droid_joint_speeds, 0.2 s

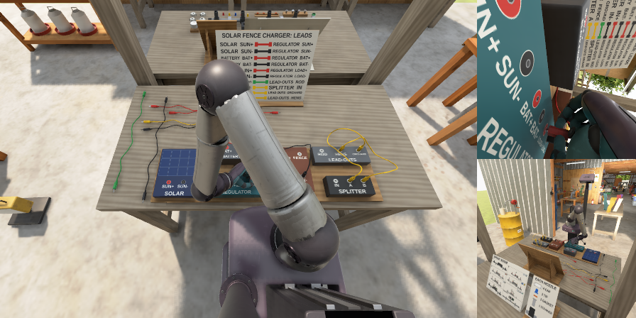R joints -38 57 22 123 -74 80 114, 299 90 916, -13 -81 -57, 99 -14 -3, 0, tips 13 38 104, 18 57 109, 7 45 63, -10 43 56, -22 42 51. Torso joints 777. Base. Head 0 62. Camera 5 154 1643, 47 0 -88, 0 -100 0

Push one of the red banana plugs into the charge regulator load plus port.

[0.00, 0.01, 0.00, 0.00, 0.00, 0.00, 0.00, 1.00, 0.000, 0.000, 0.000, 0.000, 0.000, 0.000, 0.000, 0.000, 0.000, 0.000, 0.000, 0.000, 0.000, 0.000, 0.000, 0.000, 0.000, 0.000, 0.00, 0.00, 0.00]
